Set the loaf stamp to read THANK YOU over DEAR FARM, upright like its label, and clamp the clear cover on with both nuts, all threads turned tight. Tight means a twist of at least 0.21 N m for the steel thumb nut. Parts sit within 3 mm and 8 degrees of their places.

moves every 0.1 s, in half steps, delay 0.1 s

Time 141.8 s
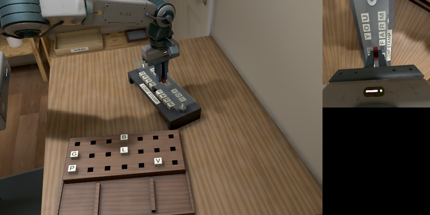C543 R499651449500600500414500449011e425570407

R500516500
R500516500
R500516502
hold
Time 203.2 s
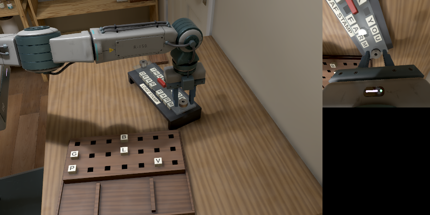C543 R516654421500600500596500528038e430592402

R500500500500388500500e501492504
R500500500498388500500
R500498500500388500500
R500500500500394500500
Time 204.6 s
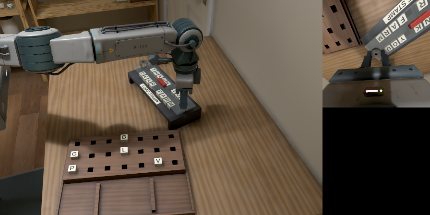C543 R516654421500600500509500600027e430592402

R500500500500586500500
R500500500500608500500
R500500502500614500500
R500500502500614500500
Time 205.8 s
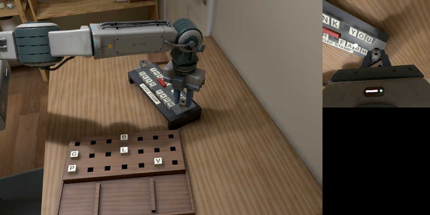C543 R515654421500600500582500443027e429588404

R503500503500614498500
R503500503500614498500
R503500503500614498500
R504500501500614498500
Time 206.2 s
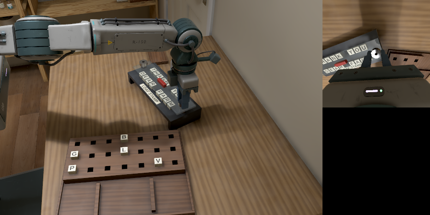C543 R515654422499600500517500401027e429586405

R504500499498614500500
R504500499498614500500
R504500499499614498500
R504500501499616498500
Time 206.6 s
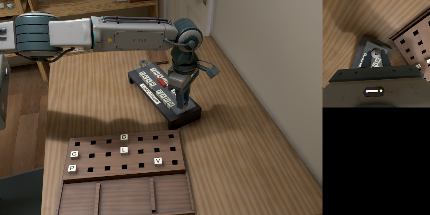C543 R515654422499600500434500425027e430584407

R504500499498616500500
R502500499498614500500
R502500499498614500500
R502500499498614500500e500500502
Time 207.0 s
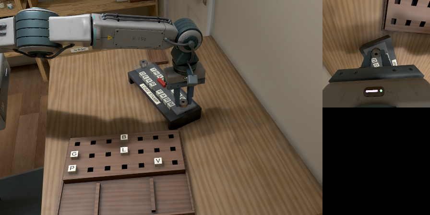C543 R515654422500600500400500495027e430583408

R502500499498614500500
R500500498498614500500
R500500498498608500500
R500500500498570500500
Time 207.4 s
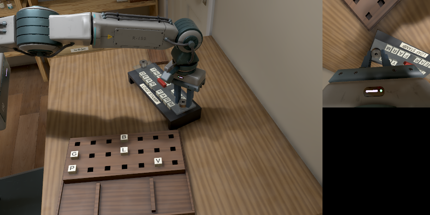C543 R516654422500600500421500561027e430583408

R500500500498528500500
hold
hold
R500500498498500500511
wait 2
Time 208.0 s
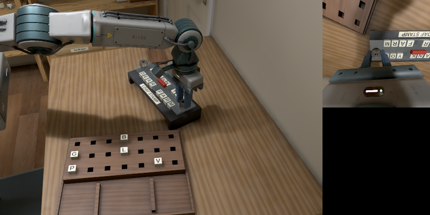C543 R516654422500600500443500582027e430582409

hold
hold
hold
R500500502500494500500
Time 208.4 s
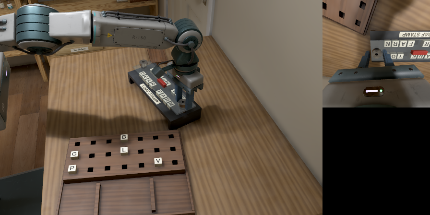C543 R516654421500600500443500582038e430582409

R500500502500456500500
R500500500500416500500
R500500500500392500500
R500500500500388500500
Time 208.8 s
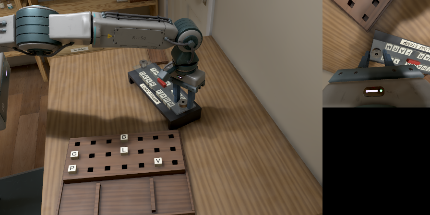C543 R516654422500600500412500547038e429583408

R500500500500388500500
R500498500500388500500
R500498500500388502500
R500500500500388502500
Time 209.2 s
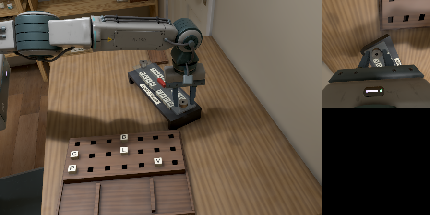C543 R516654422500600500402500480038e429585406

R500502500502388500500
R498500500502388500500
R498498500500388500500
R500500500500388500500
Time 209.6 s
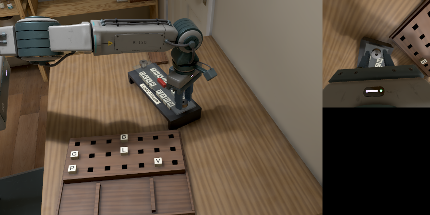C543 R516654422500600500453500412038e429587405

R500500500500388500500
R500500500500388500500
R500498502500388500500
R500500502500388500500
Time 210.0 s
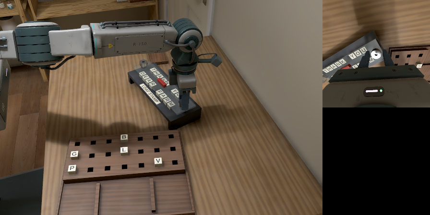C543 R516654422500600500529500404038e430589404

R500500500500388500500
R500500500500388500500
R500500498500388500500
R500500500500388500500
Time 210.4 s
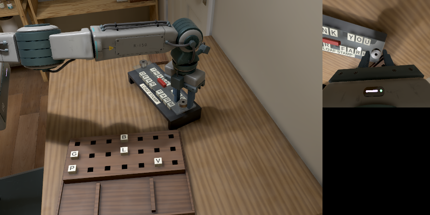C543 R516654422500600500583500445038e430590403

R500500500500388500500
R500500502500388500500
R500500500500388500500
R500500500500388500500e498498500
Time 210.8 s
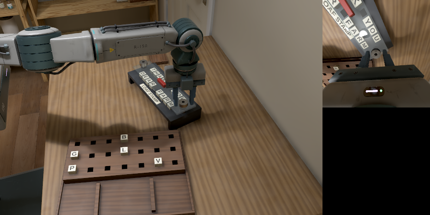C543 R516654422500600500598500520038e430592403

R500500498500388500500
R500500500500388500500e498494501
R500500500500388500500
R500498500500394500500
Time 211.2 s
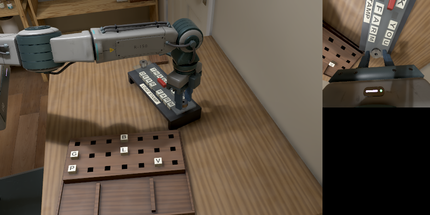C543 R516654422500600500556500583038e430592403

R500500500500430500500
hold
hold
R500498500500500500500
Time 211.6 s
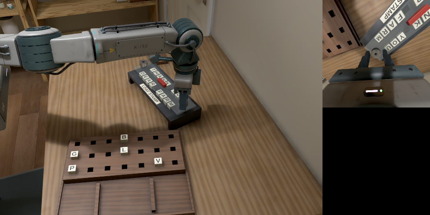C543 R516654421500600500518500598038e430592403

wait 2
R498500500500500500480
hold
R500500500
hold
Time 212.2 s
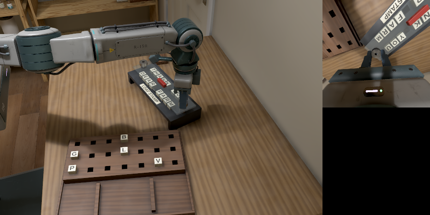C543 R516654421500600500518501598027e430592403

R500500500500526500500
R500500500500570500500
R500500500500604500500
R500500500500616500500
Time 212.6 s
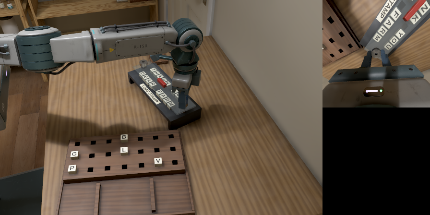C543 R516654421500600500538501593027e430592403

R500500502500618500500
R500500502500620500500
R500500502500620500500
R501500502498620500500
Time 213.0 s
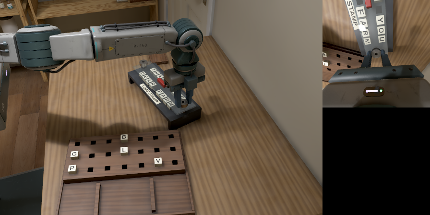C543 R515654421499600500593500535027e430590403

R501500502498618500500
R501500502500618500500
R501500502500618498500
R501500502500620498500
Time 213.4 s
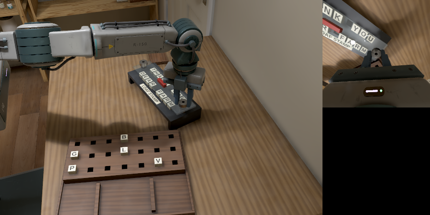C543 R515654421499600500584500446027e430589404

R503500503500620498500
R503500503498620500500
R503500503498618500500
R504500501498618500500
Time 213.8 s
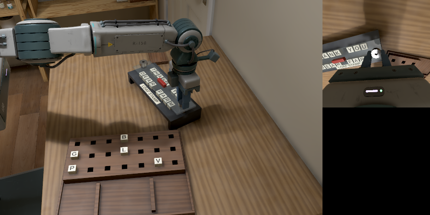C543 R515654422499600500516500401027e430587405

R504500501499620498500e498484508
R504500501499620498500
R502500499499620498500
R502500499498618500500
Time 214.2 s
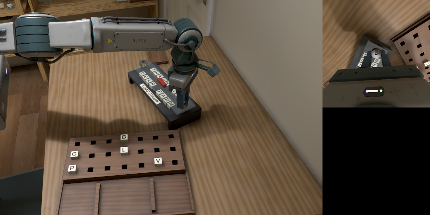C543 R515654422499600500438500421027e429585406

R502500499498618500500
R502500500498620500500
R502500500498620500500
R502500500498620500500
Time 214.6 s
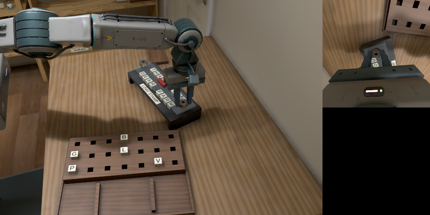C543 R515654422500600500400500493027e430583408

R502500500498618500500
R500500500498618500500
R500500500498594500500
R500500500498552500500
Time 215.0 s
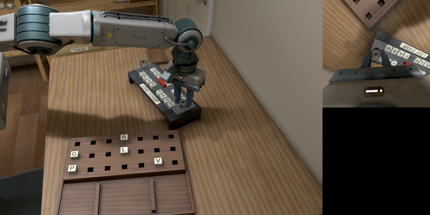C543 R516654422500600500421500561027e430582409

hold
hold
hold
R500500498500500500511
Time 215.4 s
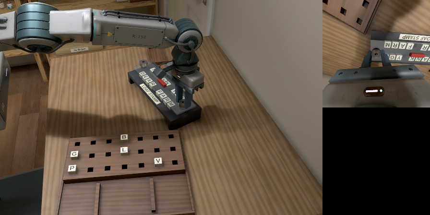C543 R516654422499600500437500577027e430582410

hold
hold
hold
R500498500500476498500
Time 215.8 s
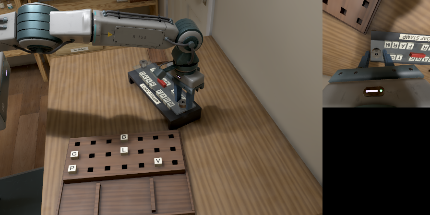C543 R516654422499600500437500577038e430582410

R500498500500434498500
R500500500500402500500
R500502502500390500500
R500500502500388500500
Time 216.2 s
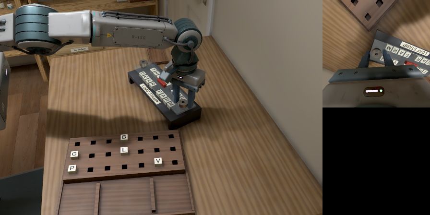C543 R516654422500600500408500539038e430583408

R498500500500386500500
R500500500500388500500
R500500500500388500500
R500498500500388500500
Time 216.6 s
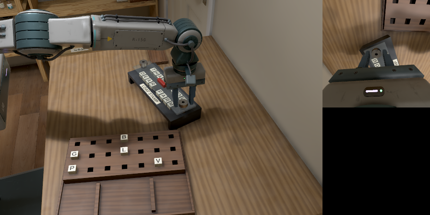C543 R516654422500600500404500472038e429584406

R500500500500388500500
R500500500500388500500
R500500500500388500500
R500498500500388502500
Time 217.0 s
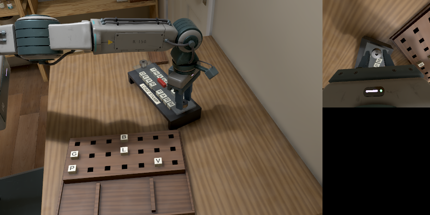C543 R516654422500600500452500412038e429586405

R500500500500388502500
R500502500500388500500
R500500500500388500500
R500498500500388500500
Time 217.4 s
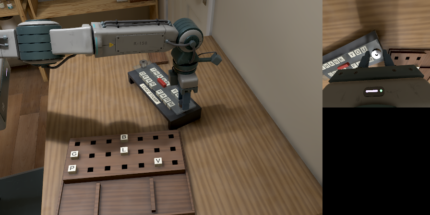C543 R516654422500600500528500404038e430588404

R501500502500386500500
R500500500500388500500
R498500500500388500500
R500500500500388500500
